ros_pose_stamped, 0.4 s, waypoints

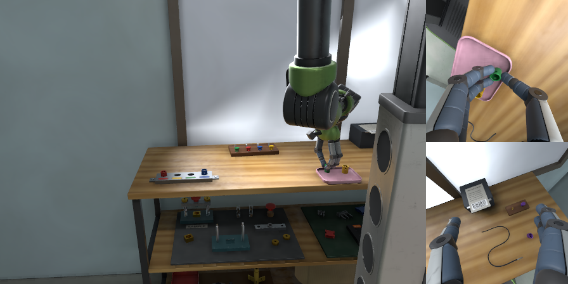R 606 -175 203, 71 -6 -71, -9 -100 0, 126, tips 0 -75 146, 12 74 147, -12 74 147. L 461 106 33, -9 -6 -99, 83 55 -11, 10, tips 0 15 145, 12 -13 147, -12 -13 147. Base. Camera -615 285 494, 92 18 -34, 18 -98 -3
right_pose: {position: {x: 0.6055, y: -0.1747, z: 0.2027}, orientation: {x: 0.923, y: -0.041, z: 0.383, w: 0.016}}
right_gripper: {position: 0.1261}
right_thumb: {thumb_x: 0.0000, thumb_y: -0.0749, thumb_z: 0.1456}
right_index: {index_x: 0.0115, index_y: 0.0737, index_z: 0.1467}
right_middle: {middle_x: -0.0115, middle_y: 0.0736, middle_z: 0.1467}
left_pose: {position: {x: 0.4609, y: 0.1065, z: 0.0329}, orientation: {x: -0.472, y: -0.880, z: 0.050, w: 0.027}}
left_gripper: {position: 0.0102}
left_thumb: {thumb_x: 0.0000, thumb_y: 0.0146, thumb_z: 0.1450}
left_index: {index_x: 0.0115, index_y: -0.0127, index_z: 0.1467}
left_middle: {middle_x: -0.0115, middle_y: -0.0128, middle_z: 0.1468}
base: {forward: 0.0000, left: 0.0000, turn_left: 0.000}

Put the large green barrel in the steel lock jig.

right_pose: {position: {x: 0.6059, y: -0.1743, z: 0.2022}, orientation: {x: 0.923, y: -0.041, z: 0.383, w: 0.016}}
left_pose: {position: {x: 0.4636, y: 0.1237, z: 0.0838}, orientation: {x: -0.472, y: -0.880, z: 0.050, w: 0.027}}
left_gripper: {position: 0.0000}
left_thumb: {thumb_x: 0.0000, thumb_y: 0.0118, thumb_z: 0.1440}
left_index: {index_x: 0.0115, index_y: -0.0114, index_z: 0.1460}
left_middle: {middle_x: -0.0115, middle_y: -0.0115, middle_z: 0.1461}
base: {forward: -0.0003, left: -0.0005, turn_left: 0.000}
